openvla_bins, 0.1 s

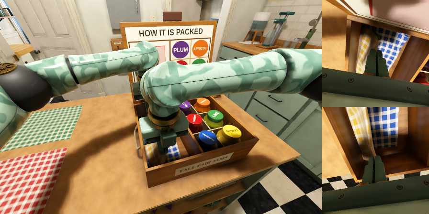R 7 123 357, 0 78 63, 96 -17 21, 2. L -46 12 502, -1 78 62, 96 -17 22, 2. Base. Head 0 38. Camera 436, 0 -79 -62

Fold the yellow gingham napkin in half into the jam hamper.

132 129 130 128 128 128 0 132 129 130 128 128 128 0 128 128 128 128 128
